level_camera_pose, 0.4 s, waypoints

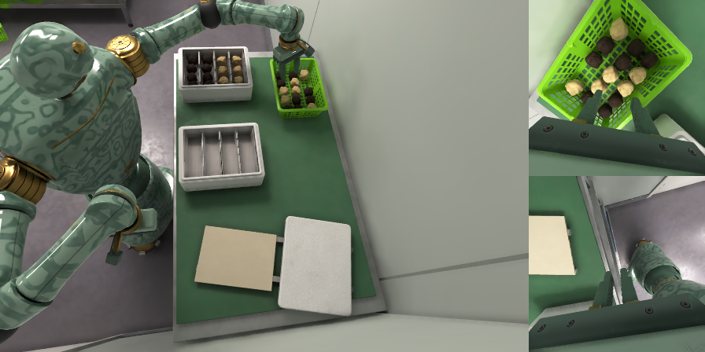R -248 762 169, 1 100 0, -99 1 -13, 14. L 167 798 789, 17 98 -7, -81 10 -57, 50. Base. Camera 921, 8 91 41, 100 -9 0
R438691292501600500401501487014 L542700447517598493419510443050 B500500500

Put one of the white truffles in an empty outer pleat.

L548703456517598497421512439051
